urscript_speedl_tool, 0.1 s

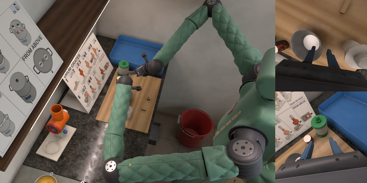R 115 1269 1262, -51 71 48, 69 1 72, 52. L 54 1340 1073, 2 98 21, -6 21 -98, 38. Camera 1389, 8 76 65, 99 -10 0

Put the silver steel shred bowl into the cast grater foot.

speedl(in_tool([0.000, 0.000, 0.000, 0.00, 0.00, 0.00]), a=5) # right
rq_move(135) # right
speedl(in_tool([0.000, 0.000, 0.000, 0.00, 0.00, 0.00]), a=5) # left
rq_move(255) # left
